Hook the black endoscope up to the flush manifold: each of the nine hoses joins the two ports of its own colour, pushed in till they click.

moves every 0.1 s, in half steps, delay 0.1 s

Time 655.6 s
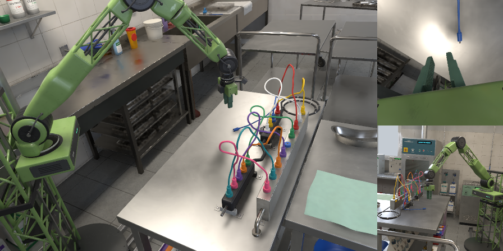C532 R531684571495599510537511408029e453538544

R532544477474478543500
R536544474472482541500
R536544474470484539500
R532540475469488533500
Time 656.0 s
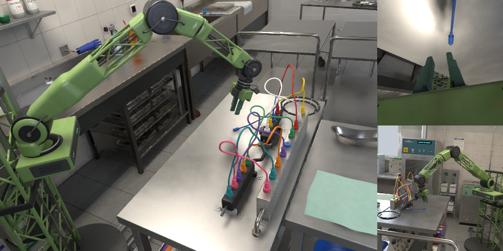C532 R537693565464593489547507412029e468562549

R530538477471490529500
R522528482476494523500
R515520490483496514500
R506508495
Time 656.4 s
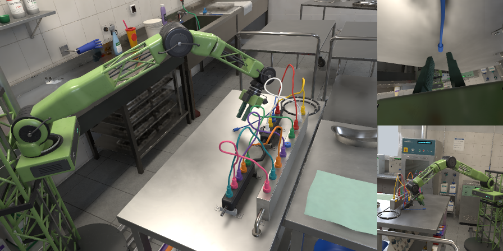C532 R543700561448580470551501414029e479588554

hold
hold
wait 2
R502502500
R502502500500500502500
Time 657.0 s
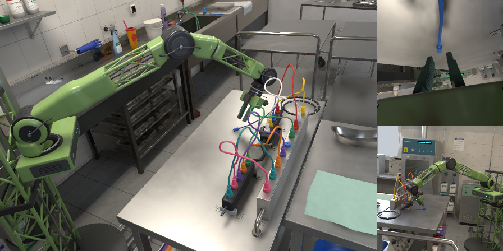C532 R543700561448579468552500415029e480592555

hold
hold
hold
R491510495500502500500
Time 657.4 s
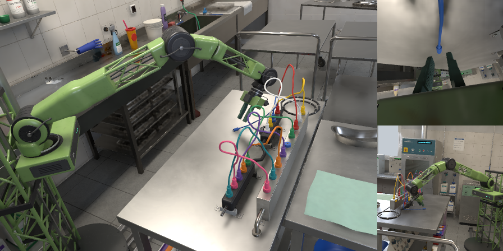C532 R543701561447578468552500415029e481593555

R481524490
R472534485500502498500
R468540483
R474534487500502500500
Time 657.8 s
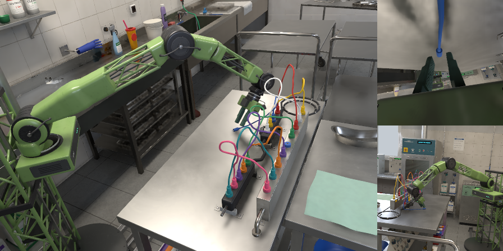C532 R539706558447579468551500414029e480591554

R483524490
R491512495
hold
hold
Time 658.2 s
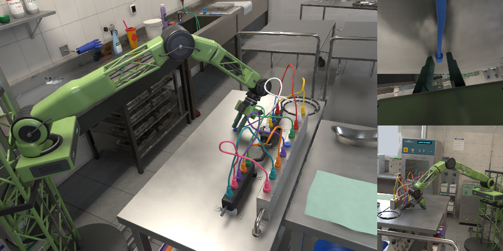C532 R535711557447579469550500414029e480591553

R500500500500500500472
hold
hold
hold
hold
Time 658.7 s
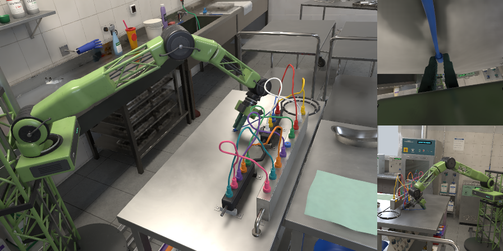C532 R535711557447579469550500414015e480591553

hold
hold
hold
hold
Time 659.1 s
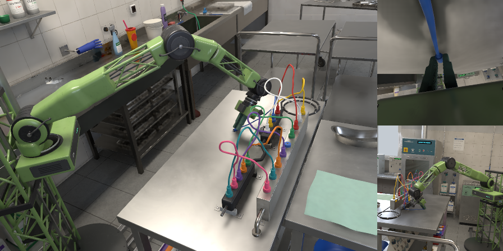C532 R535711557447579469550500414014e480591553

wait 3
R502492500
R504482500500498500500
R506470495502492500500
R509462491506486499500
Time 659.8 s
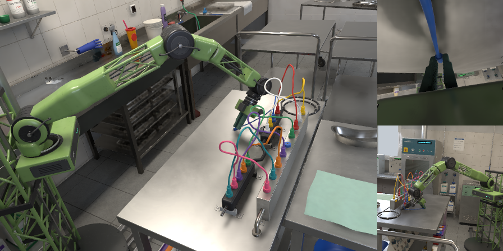C532 R536709557447579469551500414013e480590553

R514458480512472501500
R515464470517458504500
R516472462519446506500
R518478456521438508500
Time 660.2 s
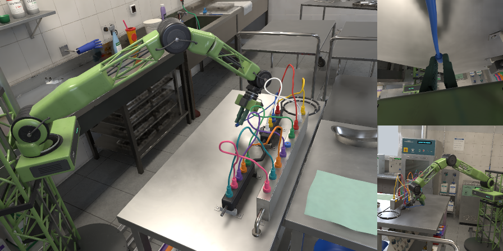C532 R538701552453581465567507426013e478582551

R519480454519434510500
R519480454517432510500
R518480456515432512500
R517478454516432514500
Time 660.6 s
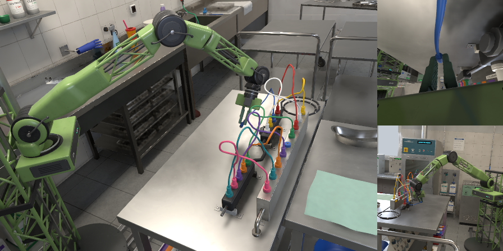C532 R542696543466584457592521468013e474574548

R517480454512432517500
R517480454510430517500
R518480456508430517500
R517480454508430519500
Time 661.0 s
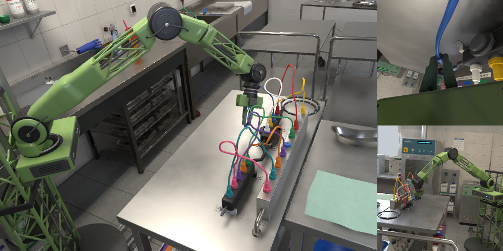C532 R546692533480585451592533520013e471565544

R517480454506430519500
R517480454502430520500
R520480456500430522500
R520480456499430524500
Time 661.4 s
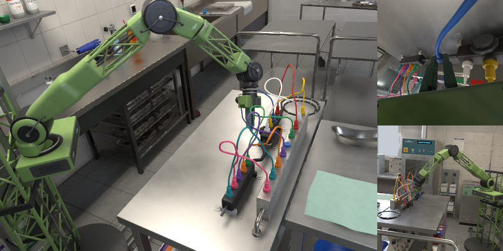C532 R550688523494585448564544564013e468558539

R518480456496430523500
R518478458494430523500
R520478460493432525500
R524482459489434527500
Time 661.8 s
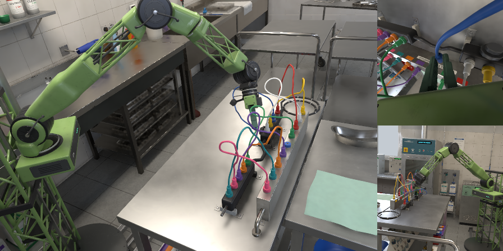C532 R554683513507584446515553584013e465552534

R527482465485436528500
R527482467481438530500
R529482469479438530500
R531484467479440530500
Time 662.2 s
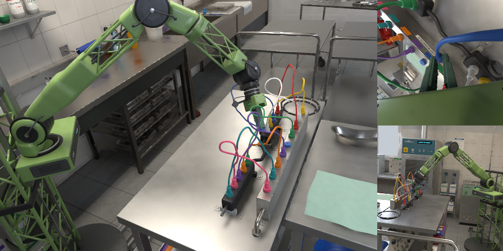C532 R559679505516581443463558572013e464550530

R531482469477442533500
R531484469475442533500
R529484469473442533500
R527482469473442535500
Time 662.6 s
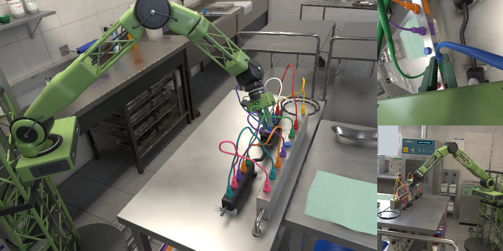C532 R566676498523576439424553537013e465551527

R529482469472444535500
R531484469472444535500
R531484469470446535500
R529484469470448535500
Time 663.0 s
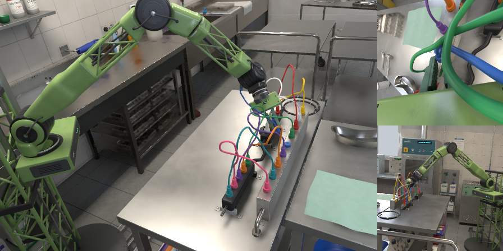C532 R572672491531570435406533491013e466552524

R527494473473456531500
R522504476478464524500
R516516478486476516500
R510520483491486509500
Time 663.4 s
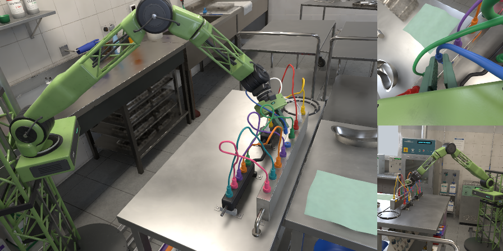C532 R578670485537565433411505455013e467554521

R507518491
R504514496
hold
hold
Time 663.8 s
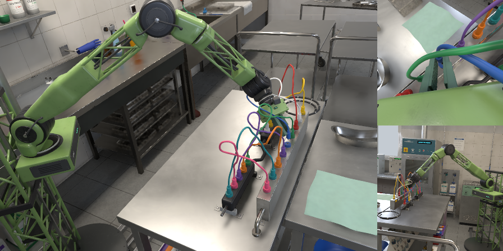C532 R580674483539564433413500450013e469557520

hold
R500506504502500502500
R500514504
R500516502
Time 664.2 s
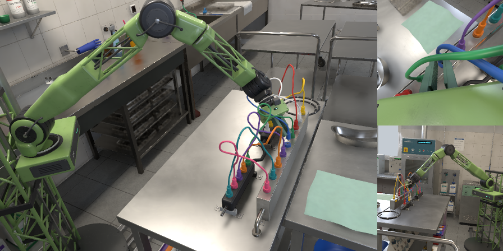C532 R580675483538564434413500450013e470557520

R500514502
R500516500
R500522500
R500524500
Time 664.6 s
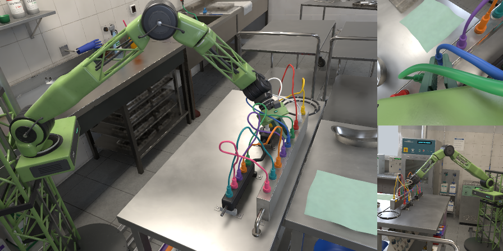C532 R580679483538564433413500450014e471559520

R500532500
R502542500
R502546500
R502546498
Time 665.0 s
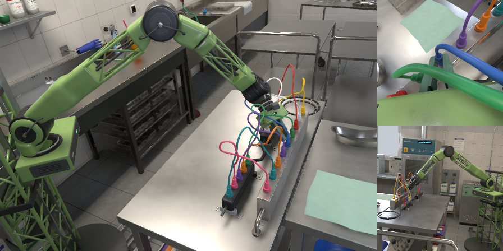C532 R579680483539562432413500450014e472561521

hold
hold
R500518498
R500504498
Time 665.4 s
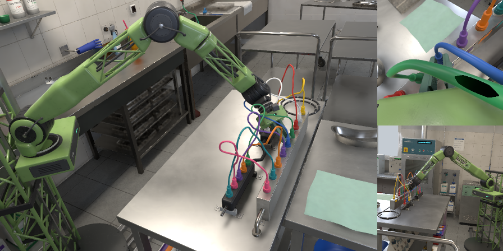C532 R580681483539562432413500450014e473562521

R500500498
hold
hold
hold
hold
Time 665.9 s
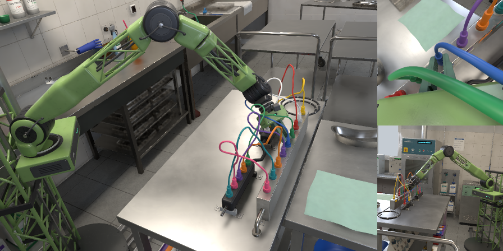C532 R580681483538565434413500450014e472561520

R498500498
hold
hold
R500500500500500500500
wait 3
R500500498500500500514
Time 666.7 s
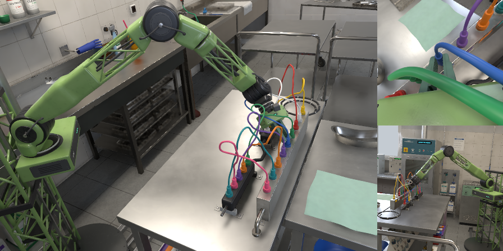C532 R580681483539565434414500450014e472561520

hold
hold
hold
R500500502
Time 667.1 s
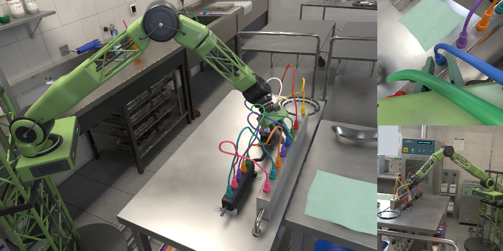C532 R580681483539565434414500450028e472560520

R496494504
R493488509
R490476521
R489468531500496500500
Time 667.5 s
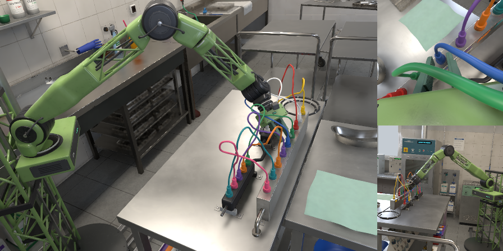C532 R579679484539565434414500450028e471559521

R498458540502490500500
R509454543502486498500
R521450548504482498500
R527448549504478498500
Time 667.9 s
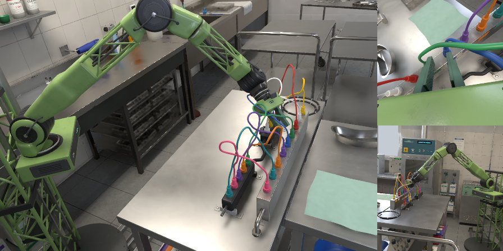C532 R579671492543565437417501444028e467552524

R529448545504478496500
R526454541504480496500
R519468530502484498500
R512480519500490498500
